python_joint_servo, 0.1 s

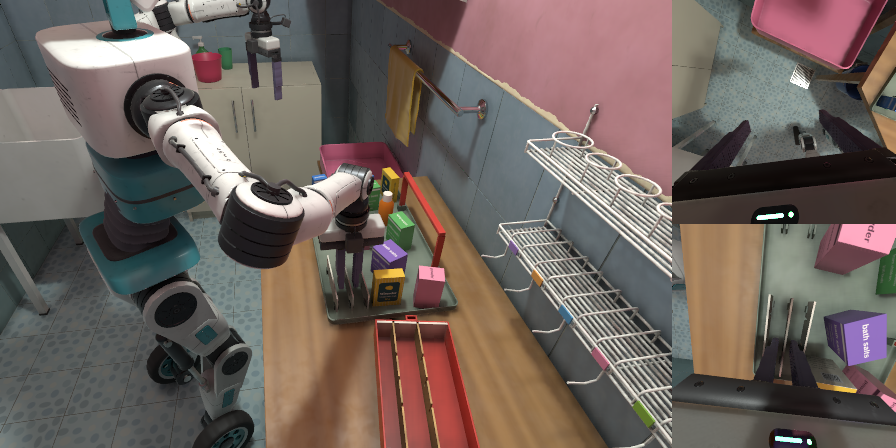R joints 97 99 -120 125 -105 72 -31, 277 -432 40, 0 0 -100, 86 -51 0, 21. L joints 96 44 -86 85 -86 99 -138, 521 257 226, 0 0 -100, 0 -100 0, 128. Torso joints 387. Base. Camera -160 -888 687, 52 60 -61, 76 -65 2
right.servo_j([1.685, 1.734, -2.088, 2.184, -1.828, 1.253, -0.542])
right.gripper.move(0.021)
left.servo_j([1.679, 0.761, -1.501, 1.484, -1.504, 1.721, -2.409])
left.gripper.move(0.128)
torso.move(0.387)
base.move(0.000, 0.000, 0.000)

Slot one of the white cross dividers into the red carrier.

right.servo_j([1.684, 1.734, -2.087, 2.184, -1.828, 1.253, -0.551])
right.gripper.move(0.000)
